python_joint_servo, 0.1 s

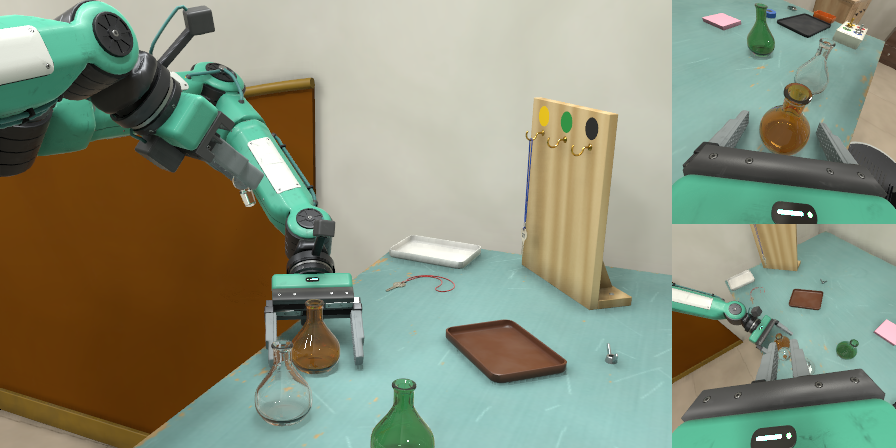R joints 100 3 -83 99 -101 50 -150, 485 275 281, 20 74 -64, 96 -26 0, 18. L joints 52 93 -82 115 157 -22 89, 491 395 18, 55 -67 -50, -77 -64 1, 100. Torso joints 544. Camera 997 -292 447, -55 79 -28, 82 57 0
right.servo_j([1.749, 0.049, -1.455, 1.722, -1.769, 0.866, -2.623])
right.gripper.move(0.018)
left.servo_j([0.904, 1.618, -1.438, 1.999, 2.734, -0.391, 1.552])
left.gripper.move(0.100)
torso.move(0.544)

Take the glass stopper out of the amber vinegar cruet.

right.servo_j([1.750, 0.049, -1.454, 1.721, -1.769, 0.866, -2.623])
right.gripper.move(0.000)
left.servo_j([0.904, 1.620, -1.436, 2.000, 2.728, -0.392, 1.559])
